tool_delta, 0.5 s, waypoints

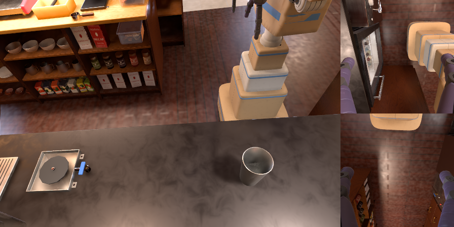R 262 567 1136, 0 100 0, 1 0 -100, 126, tips 0 -74 146, 0 74 147. L 263 470 759, -2 100 1, -2 -1 100, 126, tips 0 75 146, 0 -74 147. Camera 1646, -8 79 60, 99 10 0

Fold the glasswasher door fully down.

R500501500500500500500 L503415518480522475500
